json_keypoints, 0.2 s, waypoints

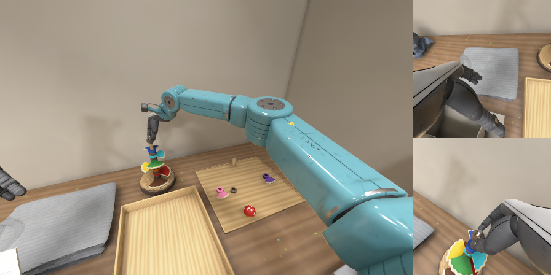R 745 -185 237, 7 37 -93, 99 -12 3, 12, tips 14 28 124, 15 65 126, 7 44 66. L 586 131 284, -31 -40 -86, -79 -40 47, 96, tips 15 12 123, 21 -106 124, 4 -106 125. Base. Head -36 28. Camera 176 -53 530, 72 -51 -47, -58 -81 0
{"right": {"points": [736.1, -228.9, 348.4, 728.7, -183.0, 236.6, 760.6, -187.0, 237.5], "thumb": [14.4, 27.7, 124.4], "index": [14.9, 65.4, 125.6], "middle": [6.9, 44.3, 66.4]}, "left": {"points": [623.1, 179.2, 388.0, 540.3, 108.3, 311.3, 631.9, 154.7, 257.2], "thumb": [15.2, 12.0, 123.1], "index": [21.2, -105.7, 124.2], "middle": [4.1, -106.2, 125.3]}, "base": [0.0, 0.0, 0.000], "head": [-0.621, 0.492]}

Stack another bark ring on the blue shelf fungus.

{"right": {"points": [735.9, -228.9, 313.1, 728.3, -182.9, 201.3, 760.7, -186.9, 202.3], "thumb": [14.3, 26.7, 124.4], "index": [14.9, 66.4, 125.6], "middle": [6.9, 44.4, 66.6]}, "left": {"points": [623.3, 179.1, 387.8, 540.4, 108.3, 311.2, 631.9, 154.6, 257.1]}, "base": [0.1, -0.1, 0.000]}
